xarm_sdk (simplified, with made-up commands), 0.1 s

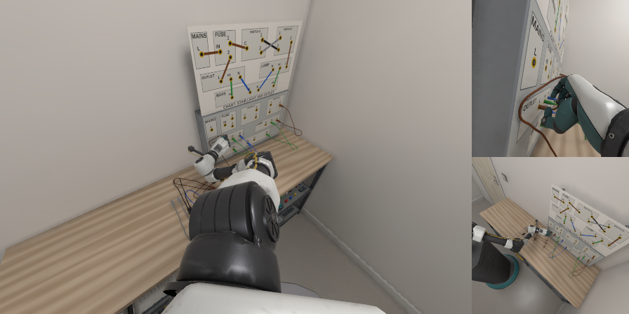R 147 -795 190, -4 -83 -55, -55 -44 71, 11, tips 18 28 107, 18 66 108, 6 44 74, -10 40 67, -21 39 60. Base. Head -84 43. Camera -3 -91 749, 8 -73 -68, -99 -10 0
arm.set_servo_cartesian([147.5, -794.6, 189.8, 128.0, -26.4, -21.7])
arm.set_gripper_position(101)
arm.move_thumb(17.9, 28.3, 106.6)
arm.move_index(17.5, 65.8, 107.6)
arm.move_middle(5.8, 43.6, 74.4)
arm.move_ring(-9.5, 40.4, 66.5)
arm.move_little(-21.3, 39.4, 60.0)
base.move(0.0, 0.0, 0.0)
head.move(-84.1, 42.9)

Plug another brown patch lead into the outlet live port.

arm.set_servo_cartesian([148.2, -788.9, 194.5, 127.9, -26.3, -21.8])
arm.move_index(16.5, 65.8, 108.6)
arm.move_middle(5.7, 43.7, 74.6)
arm.move_ring(-9.5, 40.4, 66.6)
arm.move_little(-21.1, 39.4, 60.0)
base.move(0.1, 0.0, 0.0)
head.move(-83.9, 42.9)
